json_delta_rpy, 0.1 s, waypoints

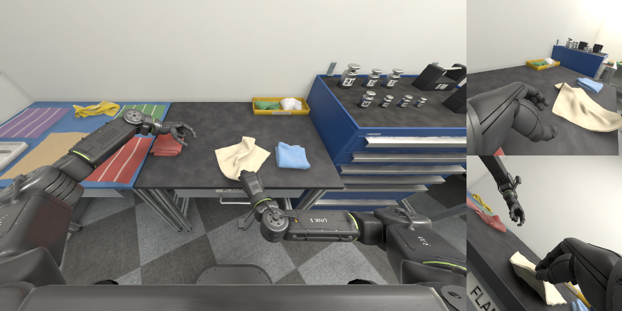R 429 -31 858, 65 23 -72, 68 23 69, 0, tips 12 33 105, 19 41 105, 7 44 107, -8 34 48, -18 34 43. L 583 177 901, -38 -67 -64, -87 50 0, 37, tips 13 -15 104, 20 -64 106, 5 -64 105, -8 -34 55, -18 -33 50. Base. Head 0 50. Camera 131 1 1348, 64 0 -77, 0 -100 0

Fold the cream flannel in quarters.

{"right": {"position": {"x": 23.8, "y": -5.1, "z": 41.7}, "rotation": {"roll": 0.8, "pitch": -2.2, "yaw": 1.5}, "thumb": {"thumb_x": 2.6, "thumb_y": 18.3, "thumb_z": -6.9}, "index": {"index_x": -2.0, "index_y": -9.5, "index_z": -3.9}, "middle": {"middle_x": -2.5, "middle_y": -10.2, "middle_z": -5.2}, "ring": {"ring_x": -0.1, "ring_y": 0.1, "ring_z": -0.1}, "little": {"little_x": 0.3, "little_y": 0.2, "little_z": -0.4}}, "left": {"position": {"x": 0.1, "y": -0.1, "z": -0.6}, "rotation": {"roll": 0.1, "pitch": -0.2, "yaw": 0.0}, "grip": 0.46, "thumb": {"thumb_x": 0.1, "thumb_y": 0.2, "thumb_z": 0.0}, "index": {"index_x": 0.0, "index_y": 0.1, "index_z": 0.0}, "middle": {"middle_x": 0.0, "middle_y": 0.8, "middle_z": -0.6}, "ring": {"ring_x": 0.0, "ring_y": 0.0, "ring_z": -0.2}, "little": {"little_x": 0.6, "little_y": -0.1, "little_z": -0.9}}, "base": {"forward": 0.0, "left": 0.9, "turn_left": 0.0}, "head": {"pan": 0.1, "tilt": 0.0}}
